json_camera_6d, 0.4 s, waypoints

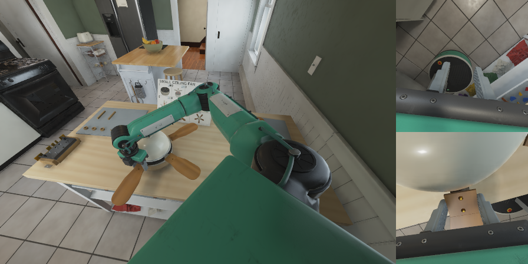R -280 167 640, 0 71 71, 96 19 -19, 51. L -520 517 15, -1 71 71, -45 -63 63, 42. Base. Head -47 45. Camera 675, 0 -71 -71
{"right": {"position": [-0.280, 0.167, 0.640], "rotation": [0.269, -0.681, 0.681, 0.963, 0.187, -0.193], "gripper": 0.051}, "left": {"position": [-0.520, 0.517, 0.015], "rotation": [-0.894, 0.312, -0.321, -0.448, -0.633, 0.632], "gripper": 0.042}, "base": [0.000, 0.000, 0.000], "head": [-0.821, 0.786]}

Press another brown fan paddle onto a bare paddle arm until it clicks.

{"right": {"position": [-0.280, 0.177, 0.650], "rotation": [0.269, -0.683, 0.679, 0.963, 0.184, -0.197], "gripper": 0.041}, "left": {"position": [-0.520, 0.517, 0.015], "rotation": [-0.897, 0.309, -0.317, -0.443, -0.635, 0.633], "gripper": 0.042}, "base": [0.000, -0.001, 0.001], "head": [-0.820, 0.786]}
